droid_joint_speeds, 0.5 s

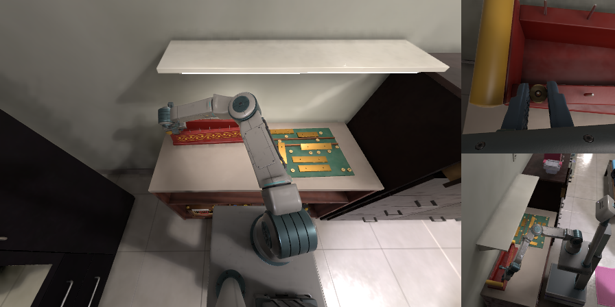R joints -11 73 64 79 81 -62 83, 610 452 125, 50 11 -86, 21 -98 0, 19. Torso joints 535. Base. Camera -5 151 775, 57 0 -82, 1 -100 0

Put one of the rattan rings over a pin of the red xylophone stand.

[-0.01, 0.03, -0.03, -0.01, -0.03, 0.03, 0.02, 0.85, 0.000, 0.000, 0.000, 0.000]
